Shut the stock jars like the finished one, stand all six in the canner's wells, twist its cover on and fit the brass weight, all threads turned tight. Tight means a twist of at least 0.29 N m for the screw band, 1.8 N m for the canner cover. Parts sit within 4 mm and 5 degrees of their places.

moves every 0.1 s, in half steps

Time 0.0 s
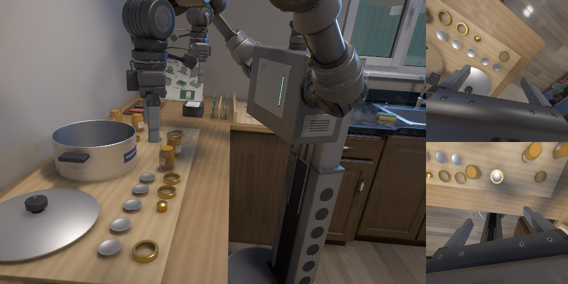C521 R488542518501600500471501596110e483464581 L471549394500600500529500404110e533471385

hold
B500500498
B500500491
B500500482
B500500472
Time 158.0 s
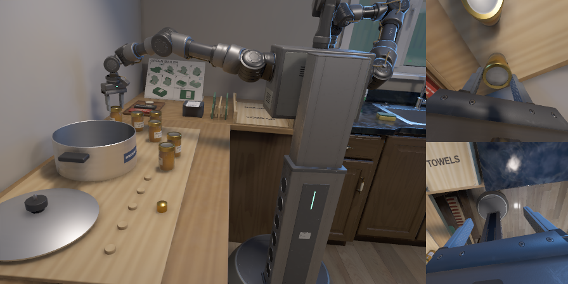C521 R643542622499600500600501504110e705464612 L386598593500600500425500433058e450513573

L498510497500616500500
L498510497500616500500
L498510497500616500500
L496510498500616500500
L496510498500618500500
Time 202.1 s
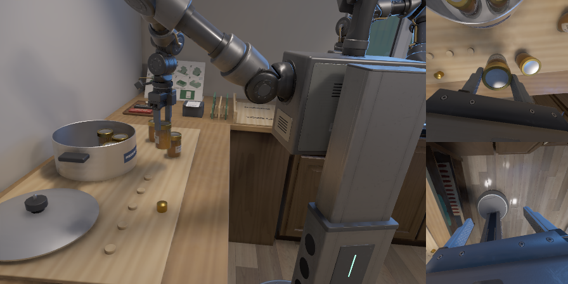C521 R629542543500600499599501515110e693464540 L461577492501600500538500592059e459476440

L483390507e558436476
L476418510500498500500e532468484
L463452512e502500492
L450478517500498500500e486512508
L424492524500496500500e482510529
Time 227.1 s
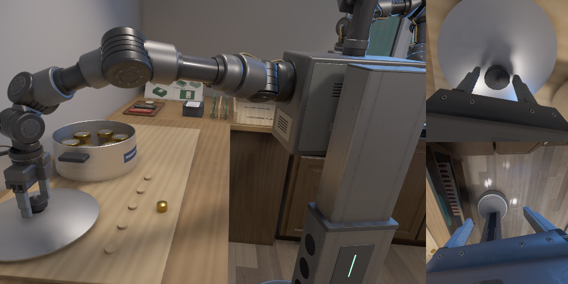C521 R629542543499600499599501515110e693464540 L396608404500600500500500600071e455514411

hold
L500500500500500500465
hold
hold
L500498500
hold
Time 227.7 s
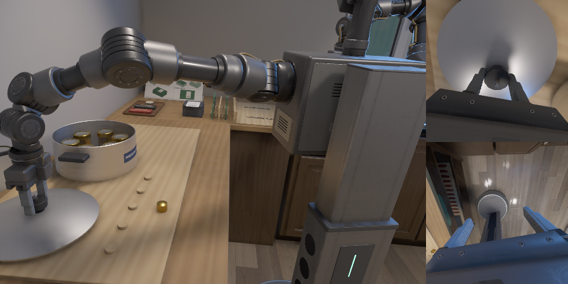C521 R629542543499600499599501515110e693464540 L396608404500600500500500600049e455514411

hold
L500496500
L500478500e500496500
L500456500
L502428499500500500500
L503400498
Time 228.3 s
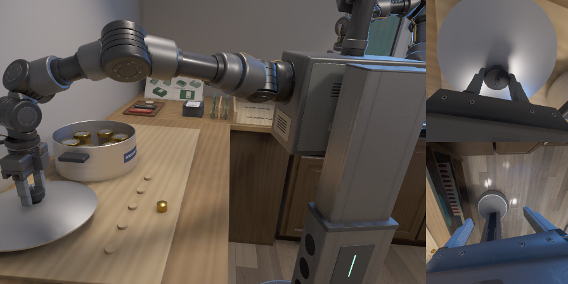C521 R628542543500600500599500515110e693464540 L395599404501600500500500600049e455510411

L504388500
L503388501
L501404502
L501420506
L502442524
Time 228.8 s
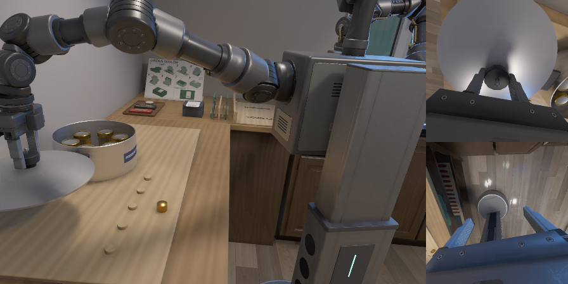C521 R629542543500600500599500515110e693464540 L395576405501600500500500600049e458495416

L507456547
L509468576
L513474599
L513480610e502476520
L514484612e499480526
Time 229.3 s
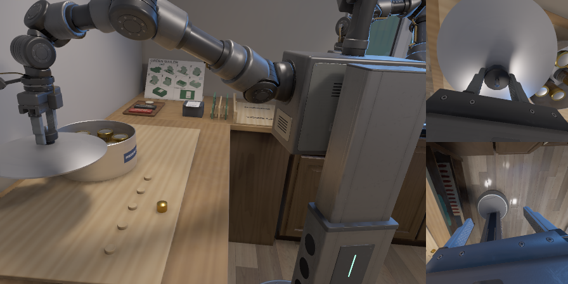C521 R629542543500600500599500515110e693464540 L397570427500600499500501600049e459489419

L513488610e493486532
L513490610e491482540
L512492609e488484544
L513494610e485494546
L513498610e481504548
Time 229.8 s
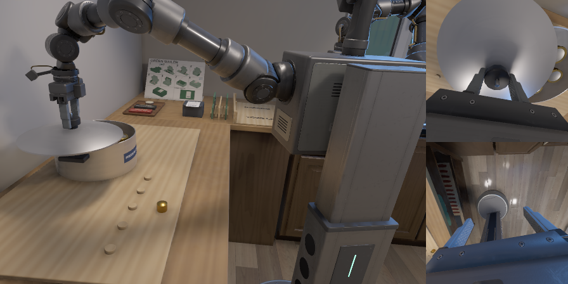C521 R629542543500600500599500515110e693464540 L400569456500600499500501600049e456486429

L513500601e481506548
L510504577e484508537
L507504547e490508522
L505502520e494506510
Le499500503
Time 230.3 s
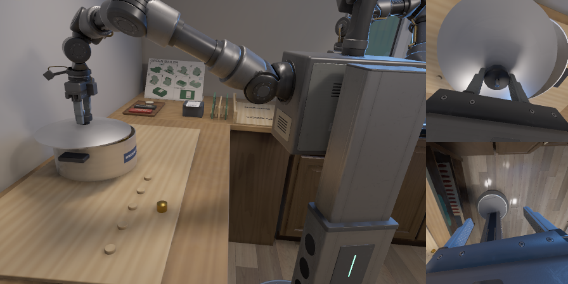C521 R629542544500600499599500515110e693464540 L401572471501600500500500600049e453488438

hold
hold
hold
hold
L503490498
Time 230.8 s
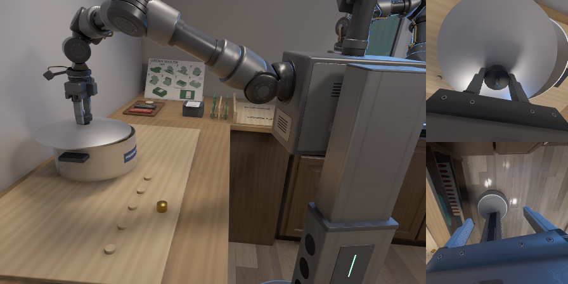C521 R629542544500600499599500515110e693464540 L401572470501600500500500600049e453488437

hold
hold
hold
L504494514
L502494531e499494522
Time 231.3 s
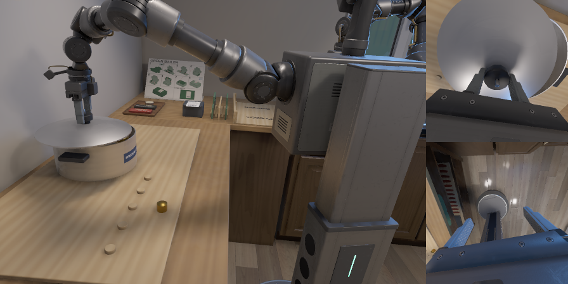C521 R629542543500600500599501515110e693464540 L402572471500600500500500600049e453488438

L503496549e497490539
L503498561e495494547
L502502568e491502549
L502506563e489510545
L502512543e492512530
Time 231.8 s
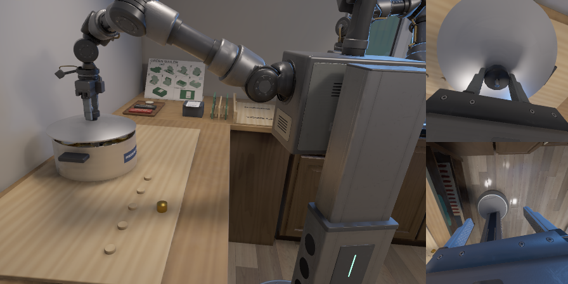C521 R629542544500600499599500515110e693464540 L402574487500600499500501600049e450488449

L501518522e493514516
L502514508e495510503
L503510501e497508499
L502506499e498504501
L501506497500502500500e498506501
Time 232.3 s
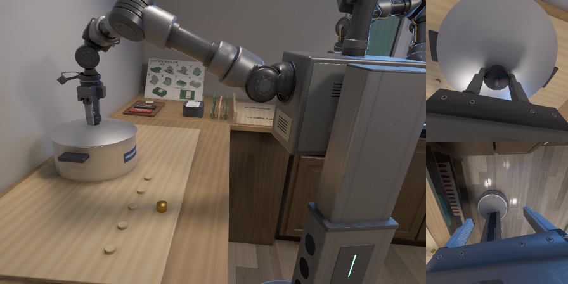C521 R629542543500600499599501515110e693464540 L402578489501600500500500600049e449491452

L501506497500514500500e498502501
L501508497500528500500
L499510498500542500500
L499510498500550500500
L499510498500554500500
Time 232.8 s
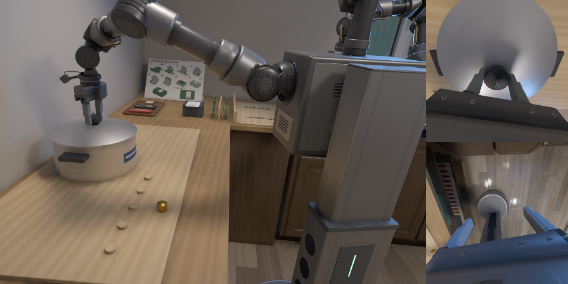C521 R630542543499600500599501515110e693464540 L402579489500600500526500597049e449490453

L499510498500556500500
L501510497500556500500
L501510497500556500500
L502510499499556498500
L502510499499554498500
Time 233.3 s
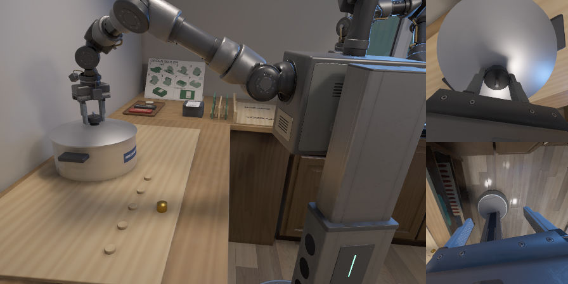C521 R629542543499600499599501515110e693464540 L402579489500600500569500573049e451486455

L502510499499556498500
L502510499499554498500
L502510499499546498500
L502510499499536498500
L502508499499522498500
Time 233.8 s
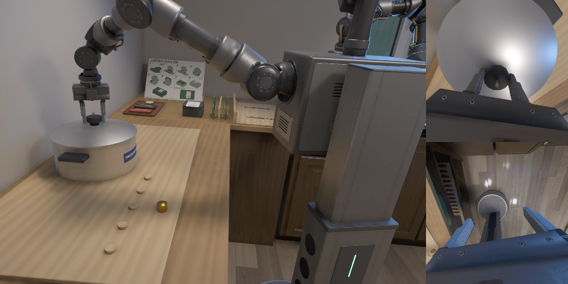C521 R629542543499600500599501515110e693464540 L402579489500600500593500537049e452484457

hold
hold
L502500499500502500500
L503498501500500500511
hold
L503496501
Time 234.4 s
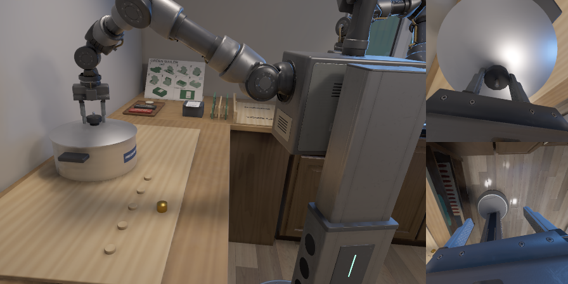C521 R629542543500600500599501515110e693464540 L402579489500600500593500536057e453483457

hold
L502500496
L506502483
L513504467
L524502442
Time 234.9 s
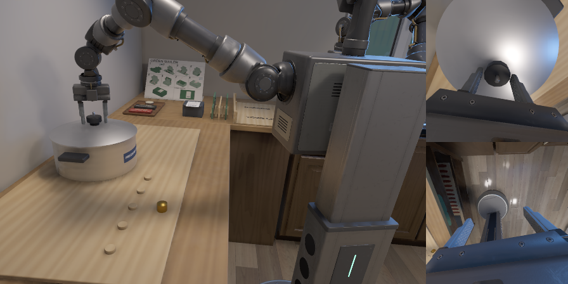C521 R629542544499600499599501515110e693464540 L403579487500600500593500536060e453482454

L532502424
L537506412
L535510413
L530514425
L522516443
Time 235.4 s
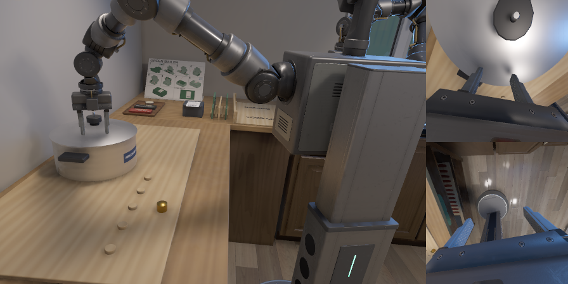C521 R629542543499600499599501515110e693464540 L411581466500600500593500536060e459478436

L513516467
L507514484500500500500
L502512496
L500512500
L497512502
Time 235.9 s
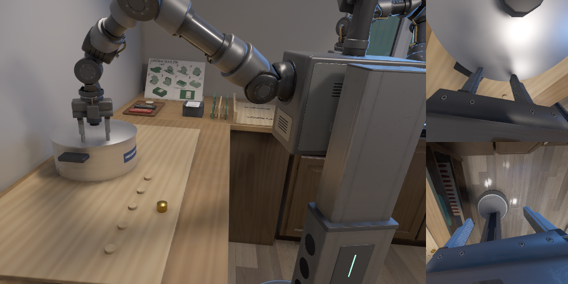C521 R629542543499600499599501515110e693464540 L413584461500600500593500536060e459479433

L497518502501500497500
L496526505
L493532504500502496500
L483538503500510496500
L475542501500520496500
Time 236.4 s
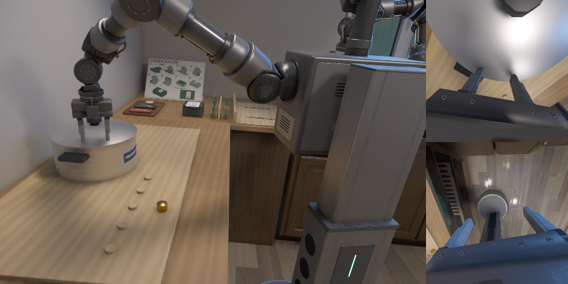C521 R631542543499600500599501515110e693464540 L413584461500600501594500534060e458480434

L468544500500526496500
L465544499500528496500
L464544502500528496500
L465544504499528494500
L464544505499528494500
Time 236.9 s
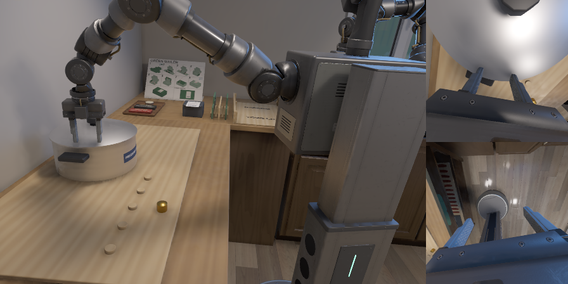C521 R631542543499600500599501515110e692464540 L408585459499600501599501516059e456481437

L463544508500528493500
L461544509500528493500
L460544511500526493500
L466544513500522493500
L471544514500518493500
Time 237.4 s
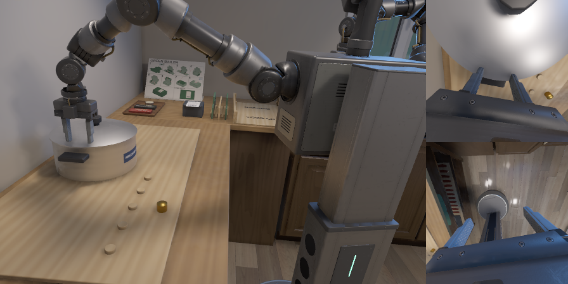C521 R631542543499600500599501515110e692464540 L402585458499600501600501493057e454483441

hold
hold
hold
hold
L491522508501502497500
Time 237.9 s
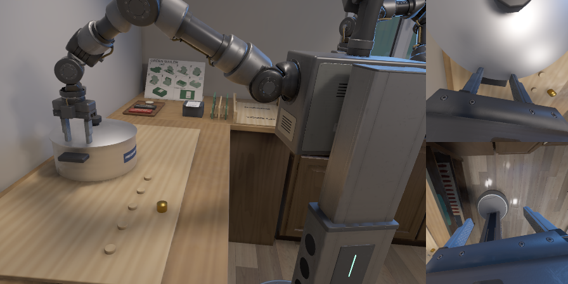C521 R632542543499600500599502515110e692464540 L401585458500600501599500489057e454484442

L501500502499502498500
L501482502499502498500
L504466502
L515454494500494500500
L526456485500486500490
